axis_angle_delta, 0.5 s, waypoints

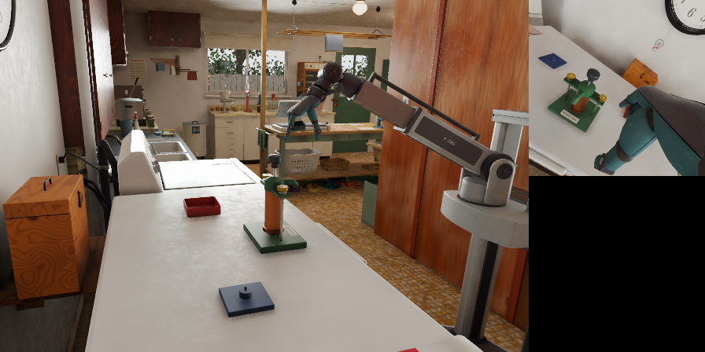R 711 -21 1232, -2 10 -99, 99 14 -1, 61, tips 15 -8 122, 15 101 119, 6 36 87, -8 31 79, -18 32 70. Base. Camera 1054 1158 1414, -18 -95 -25, -98 18 2

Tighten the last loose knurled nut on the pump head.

done
